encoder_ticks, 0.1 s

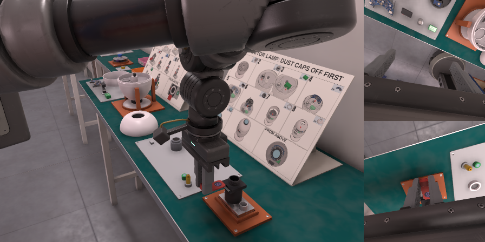R joints 107 50 -126 129 -65 -5 -3, 400 -335 909, 1 0 -100, 23 97 0, 17. L joints -51 132 41 88 -72 25 124, 529 481 1054, 0 0 -100, 0 -100 0, 110. Torso joints 748. Camera 47 -710 1315, 56 70 -45, 78 -63 -2
3270,2614,610,3512,1308,1986,2019,17,1464,3552,2510,3054,1229,2337,3454,110,748

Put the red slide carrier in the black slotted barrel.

3248,2631,627,3506,1295,1980,1979,0,1464,3551,2510,3055,1229,2335,3455,110,749
